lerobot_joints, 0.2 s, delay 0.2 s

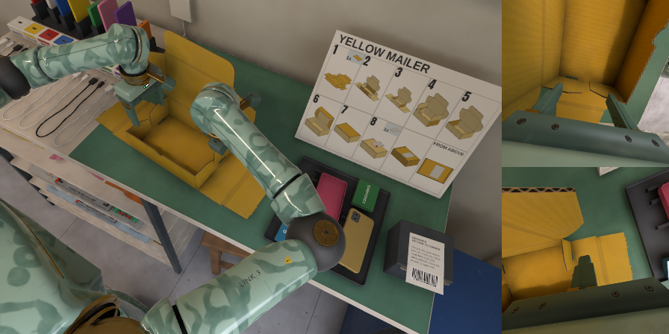R joints 99 31 -81 104 108 -115 112, 568 -118 101, 31 -3 -95, -5 -100 1, 0. L joints 87 28 -63 93 126 -139 18, 558 144 82, 2 1 -100, -100 6 -2, 81. Torso joints 205. Base. Camera 171 -353 747, 49 23 -84, 52 -85 7
{"right_j1.pos": 99.5, "right_j2.pos": 30.6, "right_j3.pos": -80.5, "right_j4.pos": 103.8, "right_j5.pos": 107.8, "right_j6.pos": -114.5, "right_j7.pos": 111.7, "right_grip.pos": 0, "left_j1.pos": 86.7, "left_j2.pos": 27.7, "left_j3.pos": -63.2, "left_j4.pos": 92.9, "left_j5.pos": 126.0, "left_j6.pos": -138.8, "left_j7.pos": 17.9, "left_grip.pos": 73, "t1.pos": 204.8, "forward.pos": 0.0, "left.pos": 0.0, "turn_left.pos": 0.0}

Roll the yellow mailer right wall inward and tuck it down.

{"right_j1.pos": 97.9, "right_j2.pos": 44.3, "right_j3.pos": -79.9, "right_j4.pos": 105.6, "right_j5.pos": 118.7, "right_j6.pos": -115.5, "right_j7.pos": 101.3, "right_grip.pos": 0, "left_j1.pos": 84.7, "left_j2.pos": 27.6, "left_j3.pos": -62.9, "left_j4.pos": 92.6, "left_j5.pos": 124.6, "left_j6.pos": -138.2, "left_j7.pos": 16.9, "left_grip.pos": 75, "t1.pos": 203.8, "forward.pos": -0.1, "left.pos": 0.0, "turn_left.pos": 0.0}
